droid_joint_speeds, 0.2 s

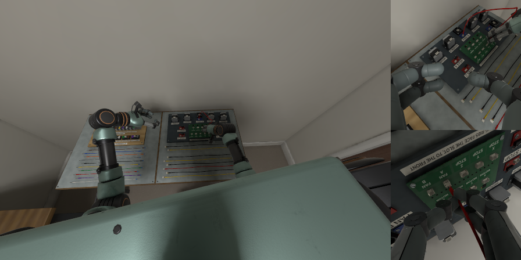R joints -1 0 89 17 -55 -69, 534 -183 63, 54 24 -81, 32 83 46, 0, tips 0 -3 145, 12 5 148, -12 2 146. L joints 11 3 106 43 -87 40, 547 102 267, 38 -64 -66, -86 -51 0, 29, tips 0 24 130, 12 -23 130, -12 -23 131. Torso joints 889. Base. Camera 117 -14 812, 50 -11 -86, -22 -98 0

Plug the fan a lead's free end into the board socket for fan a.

[0.00, 0.00, -0.02, 0.00, 0.02, -0.01, 1.00, 0.000, 0.012, -0.007, 0.000, -0.010, -0.010, 0.000, -0.011, -0.005, 0.00, 0.00, 0.00, 0.00, 0.00, 0.00, 0.77, 0.000, 0.000, 0.000, 0.000, 0.000, 0.000, 0.000, 0.000, 0.000, 0.000, 0.000, 0.000, 0.00]
